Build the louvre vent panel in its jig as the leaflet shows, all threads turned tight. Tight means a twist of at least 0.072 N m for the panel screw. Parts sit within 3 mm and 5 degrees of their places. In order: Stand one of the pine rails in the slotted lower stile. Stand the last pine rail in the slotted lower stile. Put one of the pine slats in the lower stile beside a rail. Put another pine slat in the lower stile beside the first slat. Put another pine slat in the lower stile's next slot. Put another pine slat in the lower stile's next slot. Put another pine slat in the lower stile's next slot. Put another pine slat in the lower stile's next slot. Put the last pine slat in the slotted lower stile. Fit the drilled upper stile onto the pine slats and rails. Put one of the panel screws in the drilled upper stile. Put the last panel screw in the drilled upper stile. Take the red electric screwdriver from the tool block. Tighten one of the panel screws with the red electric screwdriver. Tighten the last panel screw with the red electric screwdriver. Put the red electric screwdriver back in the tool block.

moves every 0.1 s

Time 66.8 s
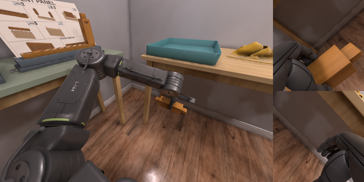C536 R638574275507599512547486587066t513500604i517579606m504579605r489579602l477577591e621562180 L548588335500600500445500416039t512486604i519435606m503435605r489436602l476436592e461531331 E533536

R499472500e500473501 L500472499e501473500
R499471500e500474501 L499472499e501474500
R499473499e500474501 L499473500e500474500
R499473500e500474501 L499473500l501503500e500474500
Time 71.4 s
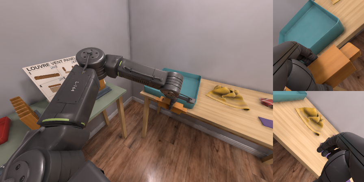C536 R638574275507599512547486587066t513500604i517579606m504579605r489579602l477577591e621562180 L548588335500600500445500416038t513486605i517435606m502436605r489436602l477437592e461531331 E533536

R499473500e500474501 L499473500e501474500
R499472499e500474502 L499473500e501474500
R498472499e500474502 L499472499t501454478l499502500e501474500
R498473499e500475502 L499472499e501474500
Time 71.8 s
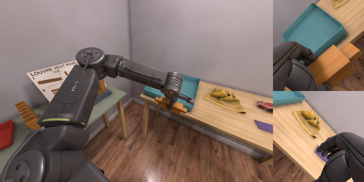C536 R638574275507599512547486587066t513500604i517579606m504579605r489579602l477577591e621563180 L548588335500600500445500416038t512486604i517435606m502436605r489436602l476437592e461532331 E533536

R498473500e500474502 L499473499e501474500
R499473500e500475502 L498473500e501474501
R499472500e500473501 L498472500e500473501
R499469499e500471501 L498470500e500471500
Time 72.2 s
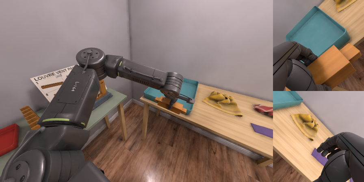C536 R638574275507599512547486587066t513500604i517579606m504579605r489579602l477577591e620563180 L548588335500600500445500416039t511486604i516435605m502436605r489436602l475436592e461532331 E533536

R498470499e500471501 L499471499l501504500e501472500
R498471499e500473501 L499471499e501473500
R498472500e500474502 L499472499e501473500
R499472500e500474502 L499471500e501473500
